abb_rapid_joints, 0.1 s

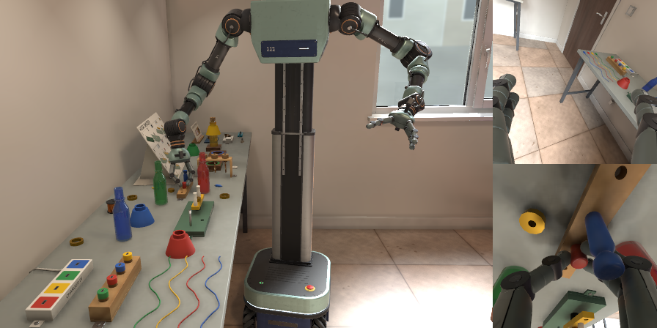R joints -18 33 82 50 -53 -139, 345 -410 43, 24 18 -95, -60 80 0, 10, tips 0 -12 145, 12 15 146, -12 16 147. L joints -37 59 105 16 14 142, 467 382 301, 88 -37 -29, -28 -91 32, 126, tips 0 75 145, 12 -74 147, -12 -74 147. Torso joints 917. Base. Camera 1788 203 577, -93 -22 -28, -22 97 -2
T_ROB_R: MoveAbsJ [-18.4,33.1,82.1,49.7,-52.6,-139.2], vmax, fine, tool0;
T_ROB_R: g_MoveTo 10.1;
T_ROB_R: Set_thumb [0.0,-12.0,145.3];
T_ROB_R: Set_index [11.5,14.6,146.4];
T_ROB_R: Set_middle [-11.5,15.8,146.8];
T_ROB_L: MoveAbsJ [-37.1,59.2,104.7,15.6,14.1,141.7], vmax, fine, tool0;
T_ROB_L: g_MoveTo 126.1;
T_ROB_L: Set_thumb [0.0,75.1,145.4];
T_ROB_L: Set_index [11.5,-74.1,146.5];
T_ROB_L: Set_middle [-11.5,-74.1,146.5];
Set_torso [917.0];
Set_base [0.0,0.0,0.0];

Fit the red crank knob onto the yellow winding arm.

T_ROB_R: g_MoveTo 0.0;
T_ROB_R: Set_thumb [0.0,-0.6,140.6];
T_ROB_R: Set_index [11.5,6.7,143.7];
T_ROB_R: Set_middle [-11.5,6.4,143.8];
T_ROB_L: MoveAbsJ [-37.1,59.3,104.7,15.6,14.1,141.7], vmax, fine, tool0;
